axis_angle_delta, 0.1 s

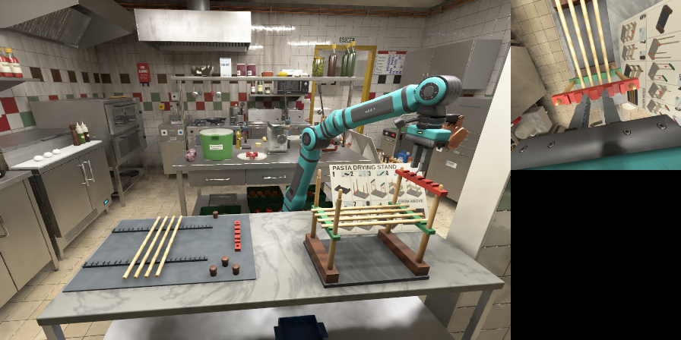R 739 5 354, 0 0 -100, -94 33 0, 22. Base. Camera 1146 -753 589, -85 40 -34, 42 91 0

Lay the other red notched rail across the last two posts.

position: -4.7 -3.7 2.4; rotation: -0.22 0.38 -0.90 0.2
